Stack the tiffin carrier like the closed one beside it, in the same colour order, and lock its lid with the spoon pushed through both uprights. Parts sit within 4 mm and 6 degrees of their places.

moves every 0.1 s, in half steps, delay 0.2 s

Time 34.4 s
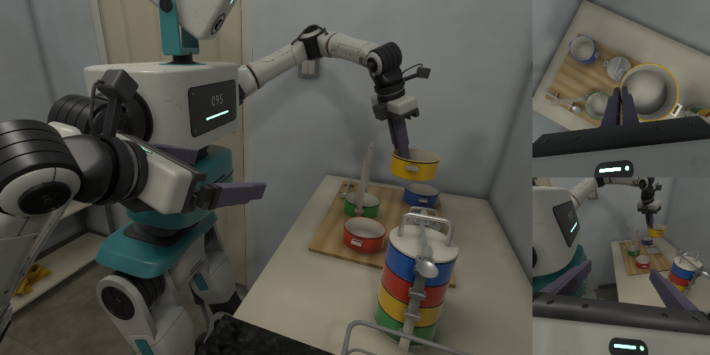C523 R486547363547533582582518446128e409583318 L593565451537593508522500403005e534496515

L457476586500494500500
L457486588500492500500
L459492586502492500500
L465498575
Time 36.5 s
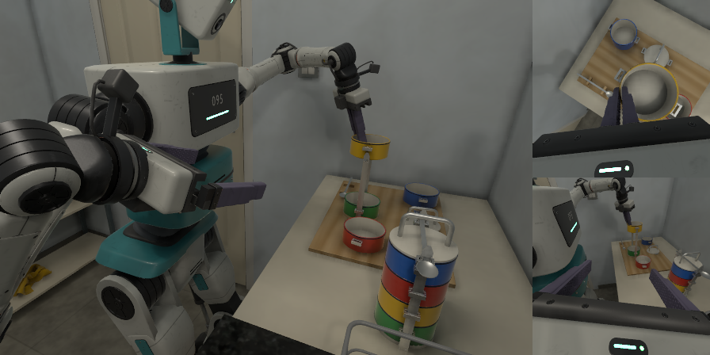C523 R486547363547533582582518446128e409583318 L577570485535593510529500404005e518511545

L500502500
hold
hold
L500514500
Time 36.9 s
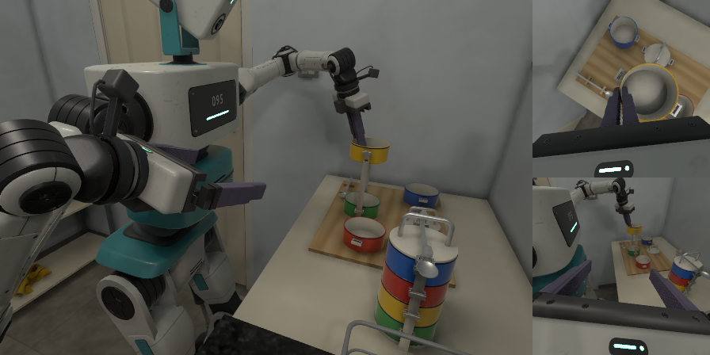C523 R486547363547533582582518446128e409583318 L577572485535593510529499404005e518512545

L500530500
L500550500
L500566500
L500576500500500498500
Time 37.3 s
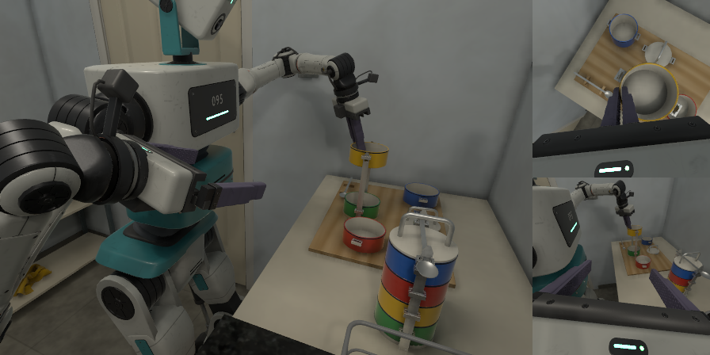C523 R486547363547533582582518446128e409583318 L577578485535593510529500404005e519514545

L500578500
L500574498e511532498
L500568498e508534501
L500556500e506522499
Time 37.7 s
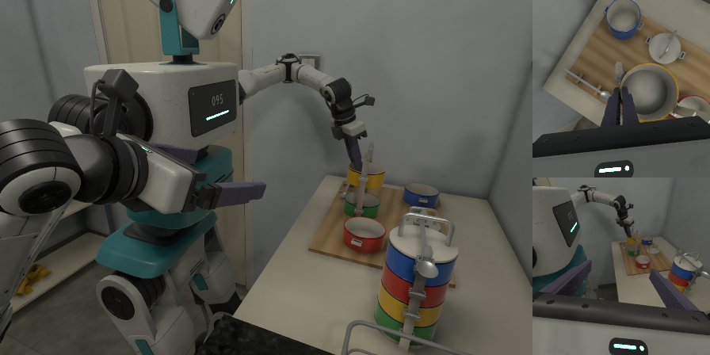C523 R486547363547533582582518446128e409583318 L577595485536593511529500404005e521520544

L500542500
L498528500
L500520500
L500510500
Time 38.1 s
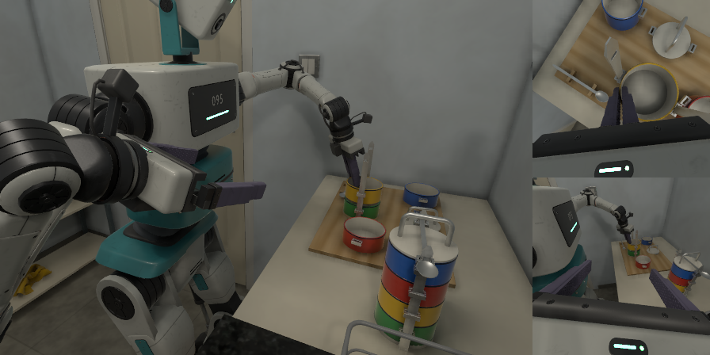C523 R486547363547533582582518446128e409583318 L577606485536593511529500404005e523523544

hold
hold
L498502500500500500534
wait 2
L500502500
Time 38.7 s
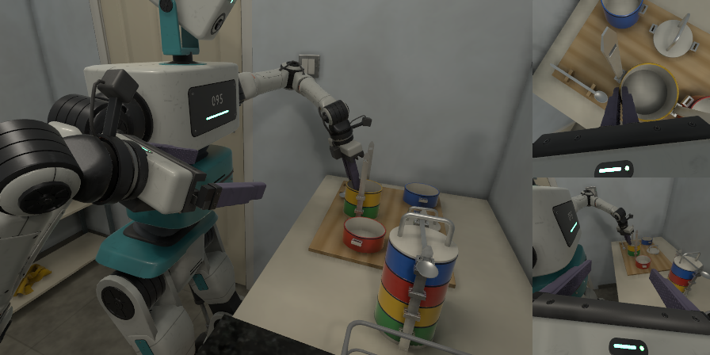C523 R486547363547533582582518446128e409583318 L577607485536593511529500404005e523524544

hold
hold
L498490500
L490476498
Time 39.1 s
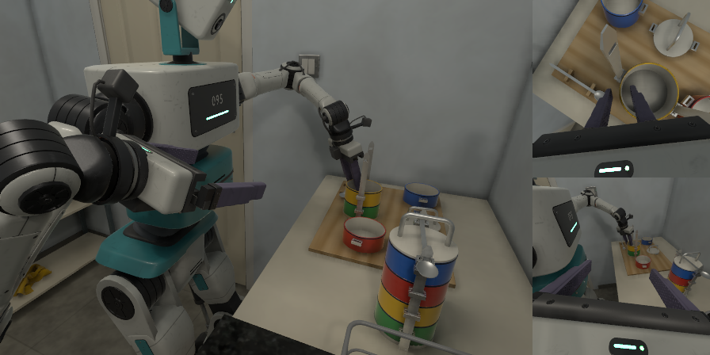C523 R486547363547533582582518446128e409583318 L577607485536593511529500404039e523524544

L479458490
L469440481
L458450458500504502500
L449480431500508502500e537472462
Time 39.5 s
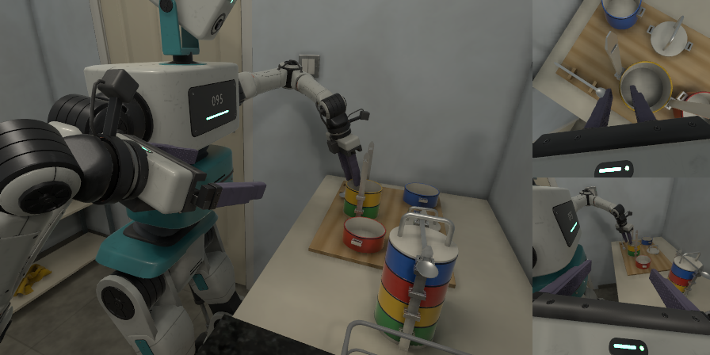C523 R486546363547533582582518446128e409583318 L572598483536593510529499404039e521522545

L451502409502512502500e559464437
L462510398501512504500e568466420
L479512395499512504500e566474408
L498514394497512504500
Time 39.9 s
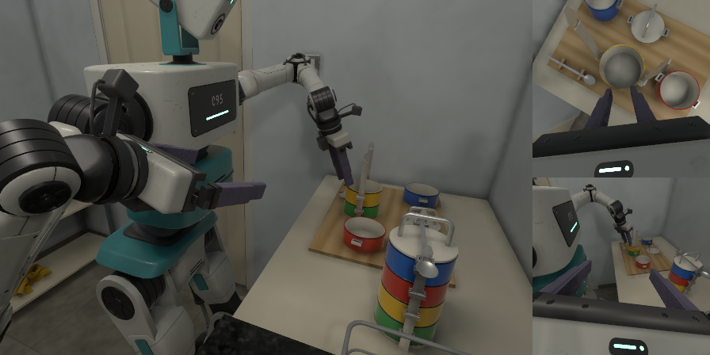C523 R486547363547533582582518446128e409583318 L562596465536593508522500402039e532516532

L509522410497510504500
L517536436500506502500
L518542465500504500500
L514536486
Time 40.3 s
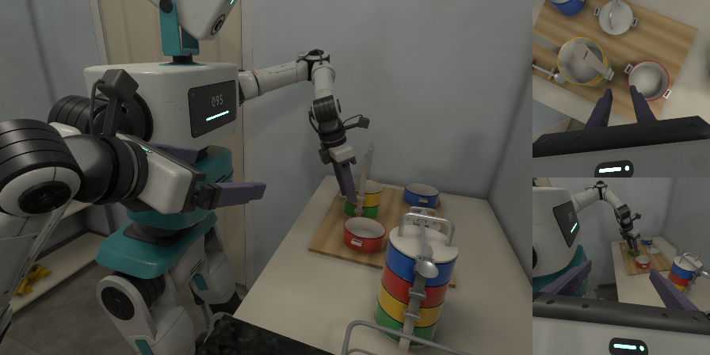C523 R486547363547533582582518446128e409583318 L563602445534594506515501401039e543515513

L509522497
hold
L502502500
hold
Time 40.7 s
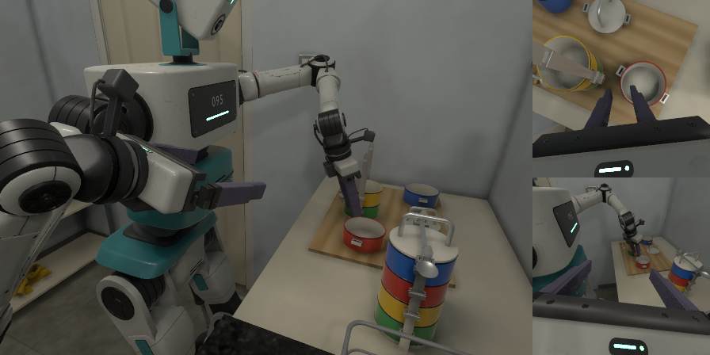C523 R486546363547533582582518446128e409583318 L565607444534594506514501401039e544518510

hold
L504514501
L510530502
L515542505e505516497
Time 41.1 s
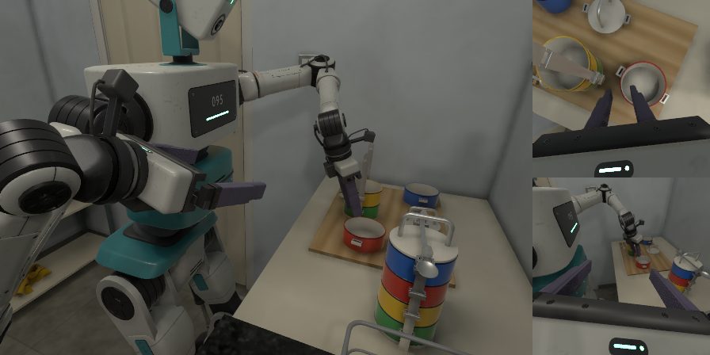C523 R486546363547533582582518446128e409583318 L565608444534594505514500401039e544518510

L518544503498502500500e505516497
L514538502
L510528502500500500500
L506516501
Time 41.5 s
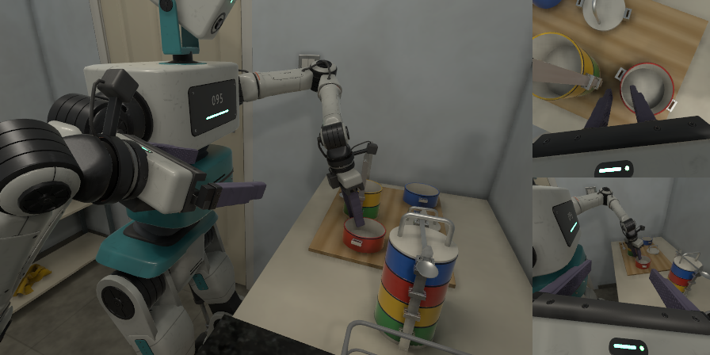C523 R486546363547533582582518446128e409582319 L569617444534594505513500401039e546522509

hold
hold
hold
L500500500500500500461
hold
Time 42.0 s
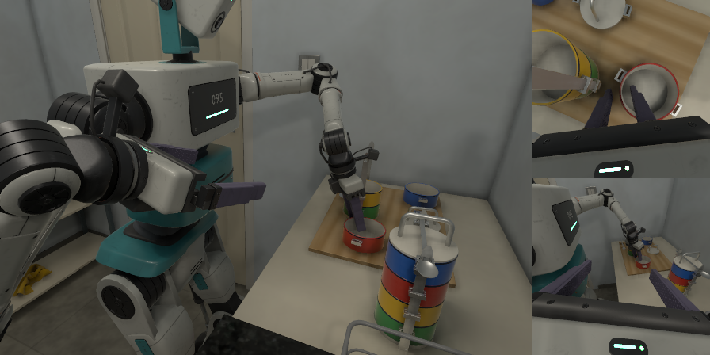C523 R486547363547533582582518446128e409582319 L569619444534594505514500401039e546524509

hold
hold
hold
hold
L500490500
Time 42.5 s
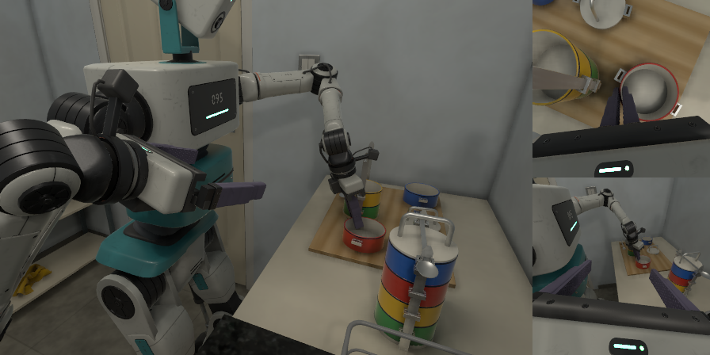C523 R486547363547533582582518446128e409582319 L569619444534594505514500401005e546524509

L500476500
L500454498
L498430498
L500412500e485456516
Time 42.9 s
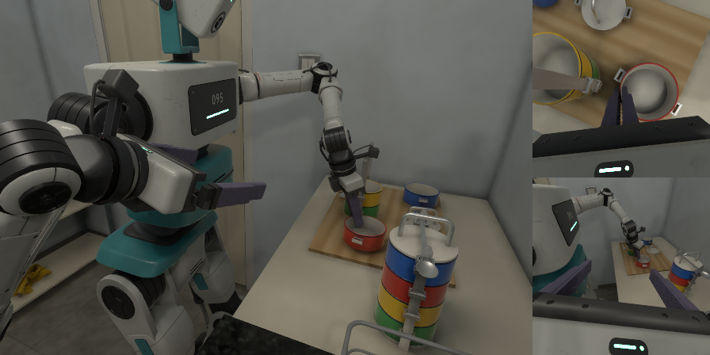C523 R486547363547533582582518446128e409582319 L569616444534594505514501401005e545521510

L500404500e483454515
L500400500e481454515
L500398498e482454511
L500398498e482458509
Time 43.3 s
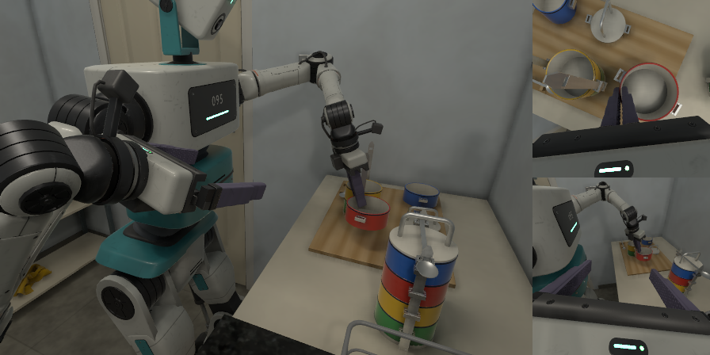C523 R486547363547533582582518446128e409583318 L569596444534594505513500401005e542511514

L500398500e483460507
L501400506e480462509
L504402515500498500500e478466512
L507416534500496500500e475478526
